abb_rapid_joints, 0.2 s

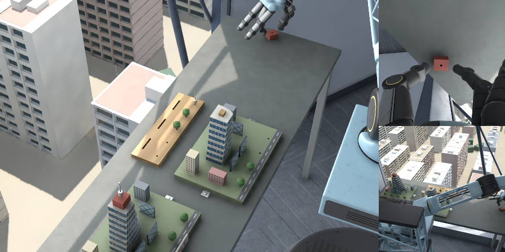R joints 73 67 40 70 -41 58 -78, 576 -649 50, 2 4 -100, 66 75 5, 50, tips 0 -38 176, 30 125 157, 0 35 178, -30 125 157. Torso joints 499. Base. Camera 99 1195 1466, 28 -63 -72, -91 -41 0
MoveAbsJ [73.1,66.9,39.7,70.1,-40.8,57.8,-78.3], vmax, fine, tool0;
g_MoveTo 50.0;
Set_thumb [0.0,-38.0,176.4];
Set_index [30.3,124.8,157.0];
Set_middle [0.0,35.2,178.1];
Set_ring [-30.3,124.6,157.1];
Set_torso [499.4];
Set_base [0.0,0.0,0.0];

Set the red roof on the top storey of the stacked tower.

MoveAbsJ [72.8,67.9,39.1,69.9,-41.1,56.7,-78.3], vmax, fine, tool0;
g_MoveTo 46.7;
Set_thumb [0.0,-35.0,176.3];
Set_index [30.3,125.0,157.4];
Set_middle [0.0,33.2,178.1];
Set_ring [-30.3,124.6,156.9];
Set_base [-0.1,0.0,0.0];
